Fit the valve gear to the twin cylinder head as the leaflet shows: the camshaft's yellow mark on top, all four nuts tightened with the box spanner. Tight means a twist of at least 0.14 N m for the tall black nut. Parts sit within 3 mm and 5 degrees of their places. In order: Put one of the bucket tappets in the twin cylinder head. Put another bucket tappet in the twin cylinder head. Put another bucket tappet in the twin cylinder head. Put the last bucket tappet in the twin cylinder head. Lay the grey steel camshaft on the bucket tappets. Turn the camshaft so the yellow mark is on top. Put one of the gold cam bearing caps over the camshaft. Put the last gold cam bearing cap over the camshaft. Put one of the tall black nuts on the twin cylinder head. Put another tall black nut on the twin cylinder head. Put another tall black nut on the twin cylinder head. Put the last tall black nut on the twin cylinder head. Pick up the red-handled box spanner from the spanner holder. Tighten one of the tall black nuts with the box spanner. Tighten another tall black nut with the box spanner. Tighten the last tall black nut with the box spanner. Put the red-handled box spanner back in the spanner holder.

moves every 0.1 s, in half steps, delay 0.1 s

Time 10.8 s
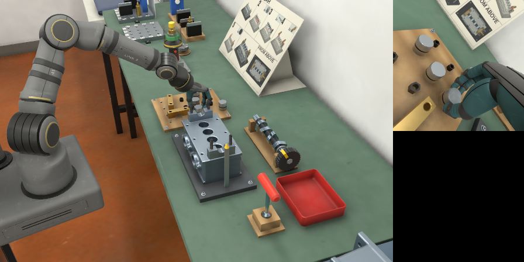C536 R494688544500600500588500547025t513520605i520557605m505556605e407605507

Rt500504500i500498500m500500499
Rt501511498i500494499m500498499
hold
Rt500508498i500496499e491510515
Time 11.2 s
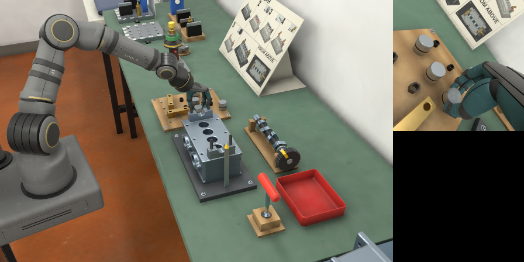C536 R494688544500600500588500547023t513521605i520556605m505556605e407605507

Rt501508498i499495499m500497499e480524530
R500500500498500501500t501510498i499494499m500496499e471536545
Re467546551
Rt501511497i499493498m500495498e466554553
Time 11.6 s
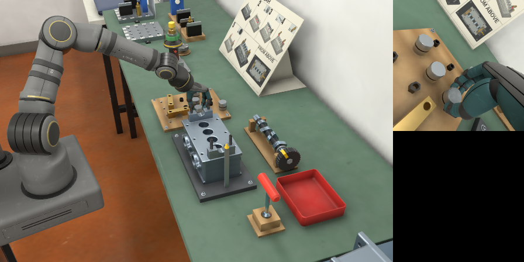C536 R494688544500600500588500547022t513521604i520556606m505555605e405607511

R502478499501500497500e466542538
R501442497506500493500t501513497i499492498e464510513
R501404487512502486500t502514497m500495499e461472484
R501380471517504478500e455444460
